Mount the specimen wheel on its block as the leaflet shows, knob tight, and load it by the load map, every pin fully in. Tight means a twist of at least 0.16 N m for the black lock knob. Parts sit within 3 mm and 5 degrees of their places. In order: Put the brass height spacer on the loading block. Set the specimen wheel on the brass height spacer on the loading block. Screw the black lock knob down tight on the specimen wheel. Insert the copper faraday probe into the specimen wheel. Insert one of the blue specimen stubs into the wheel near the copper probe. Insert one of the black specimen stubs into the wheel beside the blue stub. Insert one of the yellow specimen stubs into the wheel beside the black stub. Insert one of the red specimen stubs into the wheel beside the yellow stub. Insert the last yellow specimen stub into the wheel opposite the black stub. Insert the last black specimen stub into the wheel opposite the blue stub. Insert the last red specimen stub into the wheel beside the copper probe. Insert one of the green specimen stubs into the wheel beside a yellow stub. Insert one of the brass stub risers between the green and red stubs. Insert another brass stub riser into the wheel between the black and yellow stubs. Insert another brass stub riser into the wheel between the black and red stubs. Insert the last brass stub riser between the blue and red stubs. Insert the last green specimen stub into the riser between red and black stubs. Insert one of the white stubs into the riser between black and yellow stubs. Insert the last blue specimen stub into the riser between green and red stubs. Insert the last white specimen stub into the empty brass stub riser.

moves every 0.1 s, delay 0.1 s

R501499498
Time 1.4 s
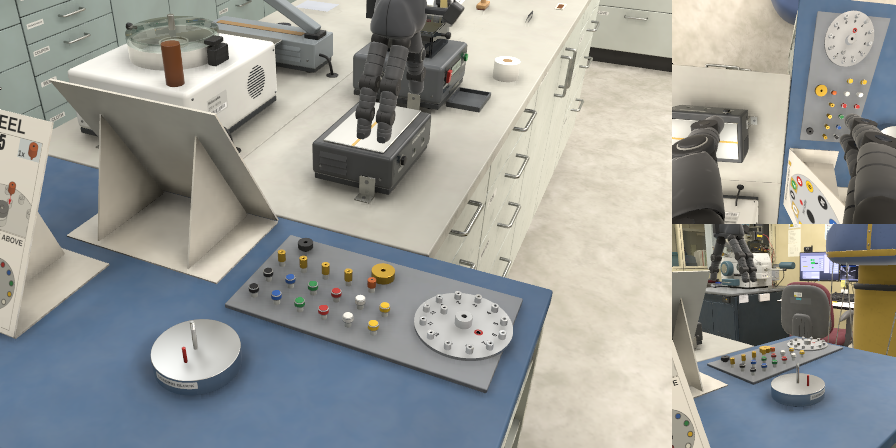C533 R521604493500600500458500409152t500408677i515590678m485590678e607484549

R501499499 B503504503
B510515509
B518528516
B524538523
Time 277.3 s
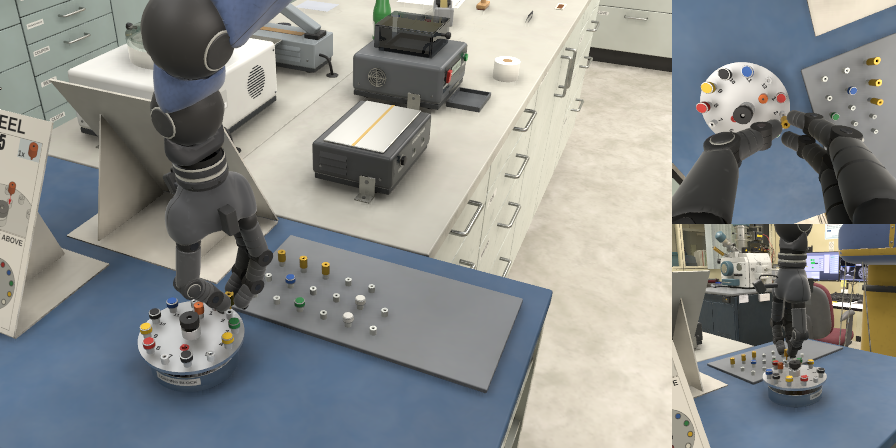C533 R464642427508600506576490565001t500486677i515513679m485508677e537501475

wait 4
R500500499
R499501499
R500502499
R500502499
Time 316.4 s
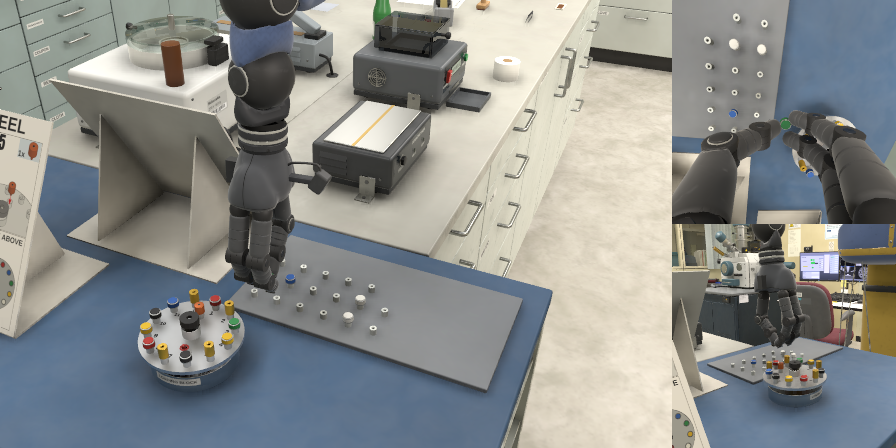C533 R473639436497600491465490407005t500485676i515515678m485509677e556524513

R464493465
R463496464501498501500
R463497464501498501500e474499447
R464497465500498501500i500496499e478499448
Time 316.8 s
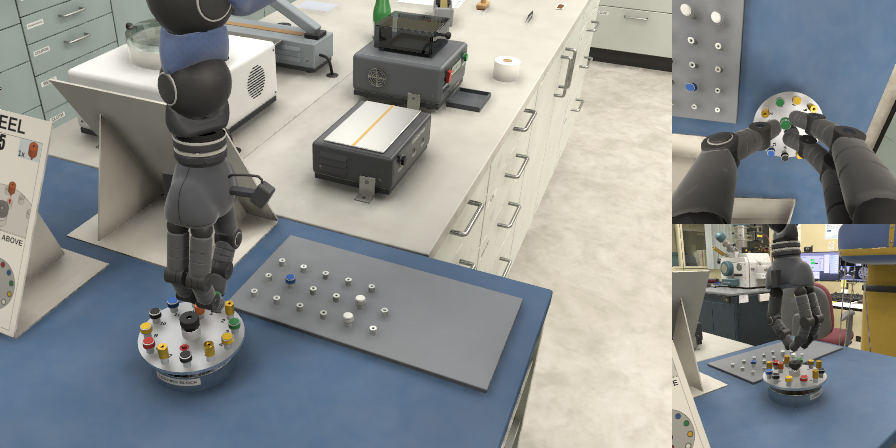C533 R457637421498600491468491406005t500485676i515515678m485509677e545523494

R469500470e481503452
R476505476
R486507485
R494506494
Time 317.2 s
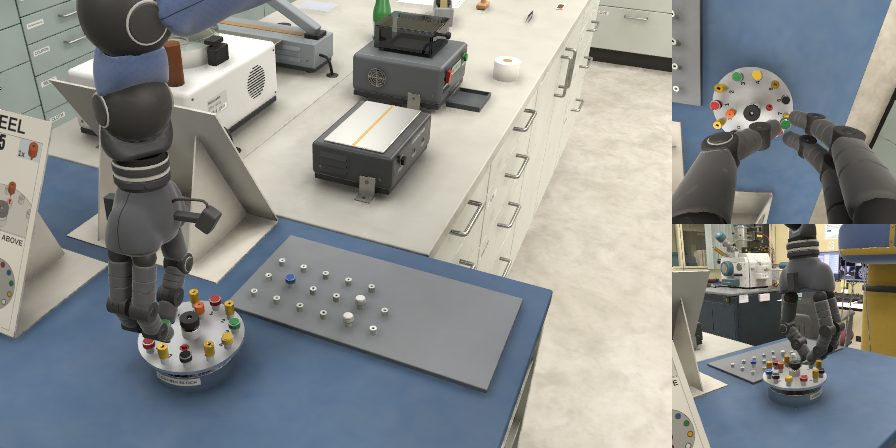C533 R445638409498600490469490405005t500485676i515515678m485509677e536524472

R499504499
hold
hold
R501499498
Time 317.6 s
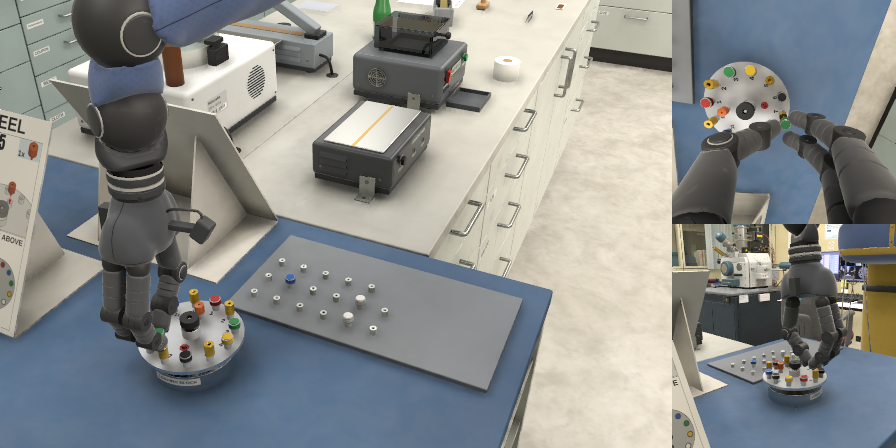C533 R444640409497599490469490405005t500485676i515515678m485509677e536525472

hold
hold
hold
hold
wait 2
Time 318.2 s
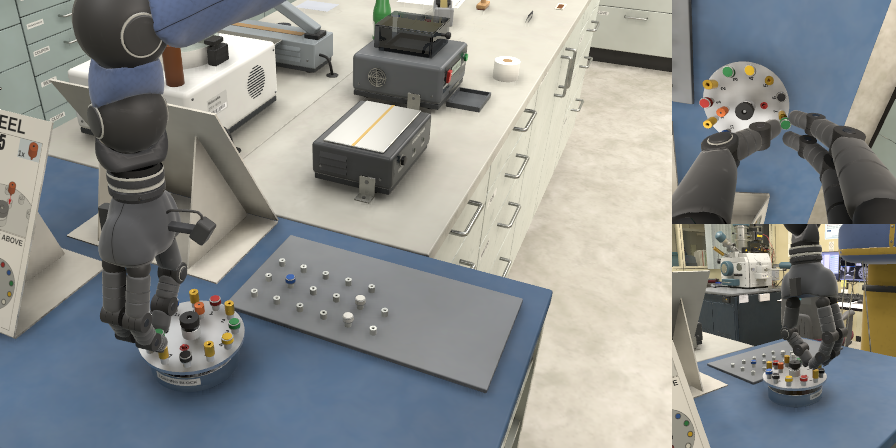C533 R444640409497599490469490405005t500485676i515515678m485509677e536525472

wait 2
R502500499
R502501500
R502502500
R501502499
R501503499
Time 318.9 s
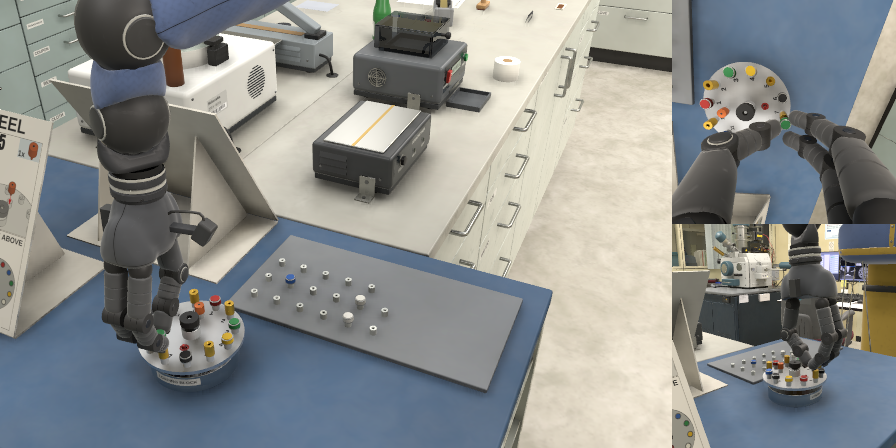C533 R444640409497600490469490405005t500485676i515515678m485509677e536525472

R501504498
R501504499
R501504499
R501503499
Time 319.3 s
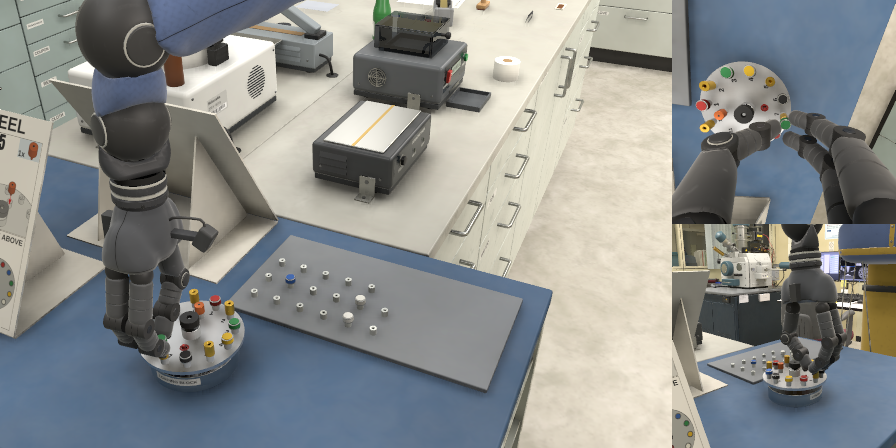C533 R444643409497600491469490405005t500485676i515515678m485509677e536527472

hold
R500500499
hold
hold
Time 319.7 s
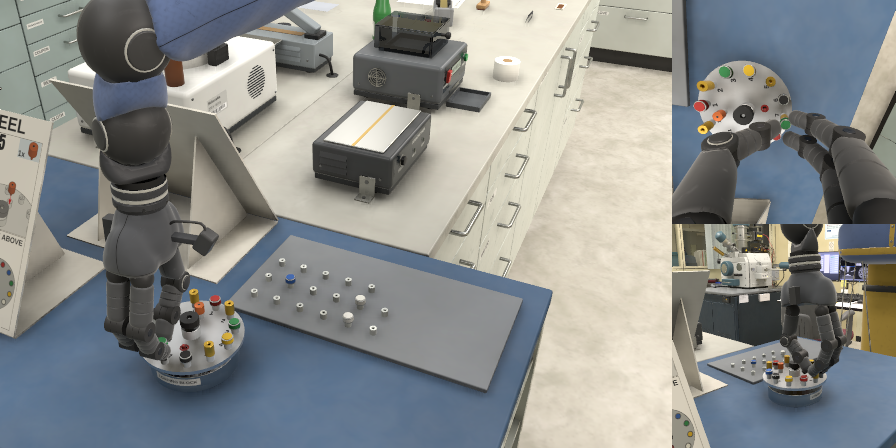C533 R444644410497600490469490405005t500485676i515515678m485509677e536527471

hold
Rt500501500i500498499
Rt500501500i500499500
Rt500498500i500502500m500502500
Rt500497500i500503500m500503500
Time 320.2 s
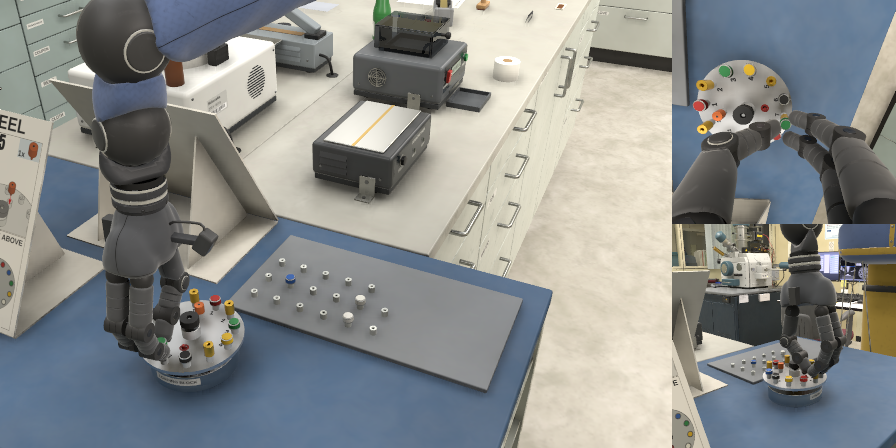C533 R444644410497599490469490405005t500485677i515516678m485509677e536527471

Rt500496500i500504500m500504500
Rm500504500
Ri500501500m500506501
Ri500499500
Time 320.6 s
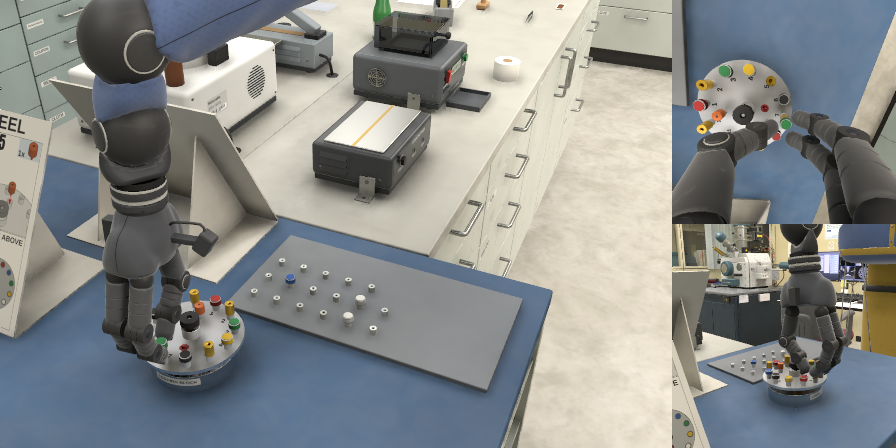C533 R444644410497600490469490405013t500481677i515520678m485514677e536527471

R501496499500499500500
R501492499m500502500
R504487500501499500500
R510483502501498500500
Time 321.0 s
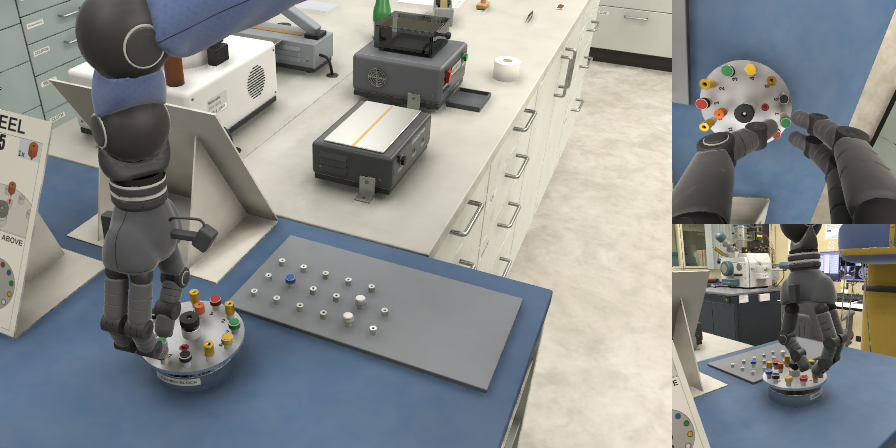C533 R444642410497600490470490405015t500481677i515519678m485518678e537527472

R520483508500497500500
R533488515500496500500
R543493520500495500500e518495545
R548497522500494499500e519496544
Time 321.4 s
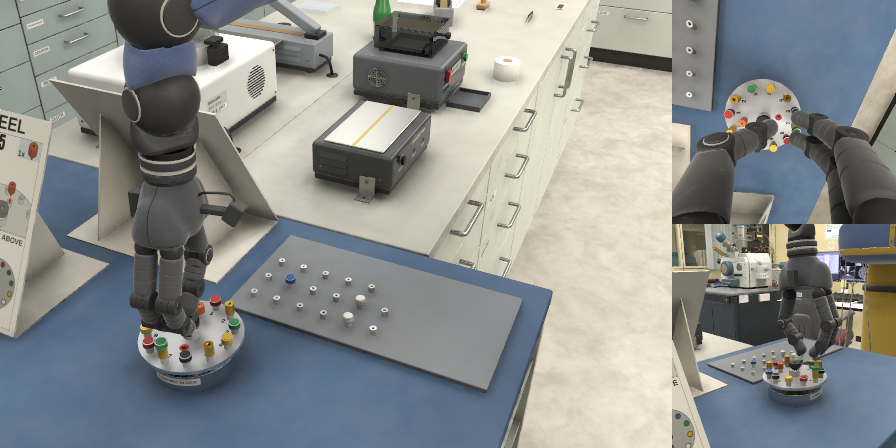C533 R454637414497600491475491404015t500481677i515518678m485518678e540523483

R548499522500493499500e520498542
R548502521500493499500e523501541
R548504521499493499500e524503540
R548508521499493499500e524505537
